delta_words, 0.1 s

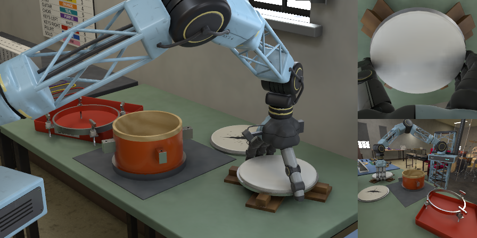R 238 729 1384, 0 100 2, -31 -2 95, 152, tips 0 -114 161, 30 112 164, 0 116 162, -30 112 164. Camera 1555, -1 37 93, 100 3 0

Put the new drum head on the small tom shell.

R up 7 tipaway 0t500517510i500492505m500493505r500492505
